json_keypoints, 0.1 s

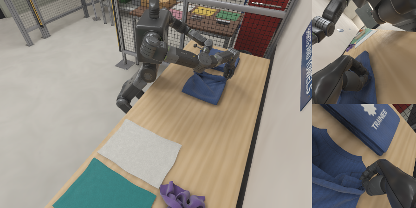R 530 80 849, -10 -38 -92, 31 87 -39, 0, tips 13 51 119, 21 57 125, 4 58 126, -12 51 121, -27 52 109. L 316 152 849, -13 -38 -91, 29 87 -41, 0, tips 18 -50 120, 23 -60 127, 4 -53 125, -13 -48 122, -28 -51 109. Base. Camera 224 -1159 1761, -13 68 -72, 98 18 0
{"right": {"points": [542.0, 125.6, 959.8, 527.3, 71.2, 853.4, 533.5, 88.5, 845.5], "thumb": [12.6, 51.2, 119.2], "index": [20.5, 57.2, 125.1], "middle": [4.0, 58.3, 126.5], "ring": [-12.4, 50.9, 121.5], "little": [-27.3, 52.5, 108.9]}, "left": {"points": [331.5, 197.7, 959.1, 318.6, 160.3, 845.4, 312.7, 143.0, 853.5], "thumb": [17.6, -50.4, 120.0], "index": [22.6, -59.5, 127.0], "middle": [4.1, -52.7, 124.9], "ring": [-12.7, -48.0, 121.8], "little": [-28.0, -50.7, 109.1]}, "base": [0.0, 0.0, 0.000]}

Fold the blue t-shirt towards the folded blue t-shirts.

{"right": {"points": [542.1, 132.5, 956.9, 531.4, 73.3, 852.6, 538.1, 90.2, 844.2], "thumb": [20.4, 78.0, 101.3], "index": [19.8, 34.1, 114.0], "middle": [4.7, 43.3, 118.8], "little": [-27.2, 52.5, 108.9]}, "left": {"points": [333.3, 203.3, 955.2, 319.0, 161.6, 843.2, 313.2, 144.6, 852.0], "thumb": [20.9, -78.3, 101.6], "index": [19.0, -31.5, 113.3], "middle": [4.9, -41.4, 118.7], "little": [-27.9, -50.7, 109.1]}, "base": [0.0, 0.1, 0.001]}
